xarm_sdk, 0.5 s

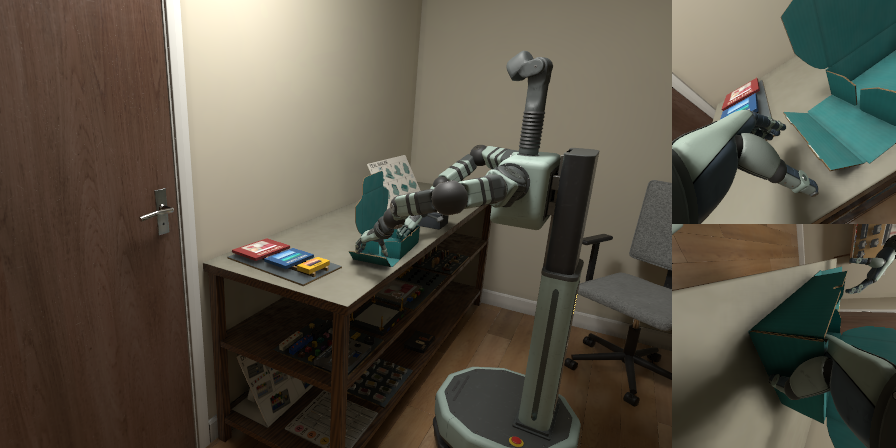R 523 -106 798, 53 -9 -84, -1 99 -11, 6, tips 13 33 103, 17 50 103, 4 52 103, -10 51 101. L 460 287 861, 4 -38 -92, -100 -5 -2, 79, tips 13 6 105, 18 -84 106, 4 -86 106, -10 -88 102. Base. Camera -232 1632 1413, 51 -81 -29, -84 -54 2
right.set_servo_cartesian([523.0, -105.7, 798.0, -172.4, 32.0, -175.7])
right.set_gripper_position(59)
right.move_thumb(12.8, 32.7, 103.0)
right.move_index(17.1, 49.8, 103.4)
right.move_middle(4.0, 52.0, 102.9)
right.move_ring(-9.9, 50.7, 101.4)
left.set_servo_cartesian([460.0, 287.4, 860.8, -178.5, -22.3, -87.4])
left.set_gripper_position(835)
left.move_thumb(12.5, 6.3, 104.5)
left.move_index(17.8, -84.4, 105.8)
left.move_middle(3.5, -86.4, 105.5)
left.move_ring(-10.4, -88.3, 101.7)
base.move(0.0, 0.0, 0.0)

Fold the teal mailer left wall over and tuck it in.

right.set_servo_cartesian([521.9, -108.5, 790.5, -172.0, 32.5, -175.5])
right.set_gripper_position(0)
right.move_thumb(16.3, 46.3, 97.0)
right.move_index(17.2, 42.3, 100.9)
right.move_middle(4.0, 51.6, 102.8)
right.move_ring(-9.8, 47.6, 100.4)
left.set_servo_cartesian([459.6, 291.9, 825.6, -180.5, -22.5, -86.7])
left.set_gripper_position(850)
left.move_thumb(12.6, 9.1, 104.4)
left.move_index(17.8, -87.5, 105.4)
left.move_middle(3.5, -87.4, 105.4)
base.move(0.0, -0.1, 0.0)
